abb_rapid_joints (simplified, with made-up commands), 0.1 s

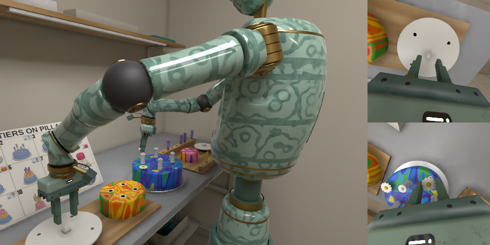R joints 44 23 -57 84 75 -99 48, 489 -126 932, 14 10 -98, 49 -87 -2, 32. L joints 72 45 -106 68 105 -67 28, 487 365 895, 0 0 -100, 27 96 0, 36. Torso joints 472. Base. Camera 55 821 1292, 24 -95 -21, -97 -26 6
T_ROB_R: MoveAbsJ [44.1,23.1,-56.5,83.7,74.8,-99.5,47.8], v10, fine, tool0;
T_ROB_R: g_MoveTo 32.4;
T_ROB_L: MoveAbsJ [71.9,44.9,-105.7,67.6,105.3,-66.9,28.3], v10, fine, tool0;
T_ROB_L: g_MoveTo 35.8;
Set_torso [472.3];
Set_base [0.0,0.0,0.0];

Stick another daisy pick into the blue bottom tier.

T_ROB_R: MoveAbsJ [43.5,23.6,-56.1,83.7,73.9,-97.7,46.5], v30, fine, tool0;
T_ROB_R: g_MoveTo 26.5;
Set_base [0.3,0.0,0.0];
